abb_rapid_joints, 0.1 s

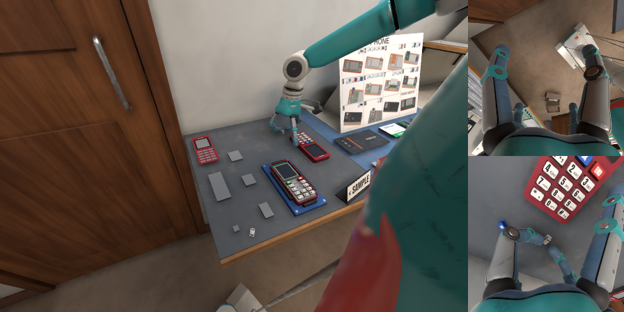R joints 30 73 -64 78 83 -53 -45, 372 -548 811, 0 0 -100, 56 83 0, 13, tips 0 -13 111, 96 0 109, 0 13 111, -93 0 111. L joints 85 54 -58 99 -81 104 -25, 452 199 1199, 0 0 -100, 0 -100 0, 126, tips 0 73 123, 73 0 123, 0 -73 123, -73 0 123. Torso joints 563. Base. Head -45 43. Camera 135 -59 1162, 52 -52 -68, -71 -71 0
T_ROB_R: MoveAbsJ [30.2,73.1,-64.4,77.9,83.1,-53.3,-45.0], vmax, fine, tool0;
T_ROB_R: g_MoveTo 13.3;
T_ROB_R: Set_thumb [0.0,-13.4,111.2];
T_ROB_R: Set_index [95.9,0.0,108.9];
T_ROB_R: Set_middle [0.0,13.4,111.2];
T_ROB_R: Set_ring [-93.0,0.0,111.4];
T_ROB_L: MoveAbsJ [85.0,54.0,-58.0,99.3,-81.1,103.8,-25.4], vmax, fine, tool0;
T_ROB_L: g_MoveTo 126.1;
T_ROB_L: Set_thumb [0.0,72.7,123.1];
T_ROB_L: Set_index [72.8,0.0,123.1];
T_ROB_L: Set_middle [0.0,-72.8,123.1];
T_ROB_L: Set_ring [-72.8,0.0,123.1];
Set_torso [563.0];
Set_base [0.0,0.0,0.0];
Set_head [-44.9,43.0];

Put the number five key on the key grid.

T_ROB_R: MoveAbsJ [30.0,72.5,-64.5,77.4,82.9,-53.0,-45.0], vmax, fine, tool0;
T_ROB_R: g_MoveTo 11.9;
T_ROB_R: Set_thumb [0.0,-12.4,111.2];
T_ROB_R: Set_index [95.4,0.0,108.9];
T_ROB_R: Set_middle [0.0,11.7,110.4];
T_ROB_R: Set_ring [-95.5,0.0,108.3];
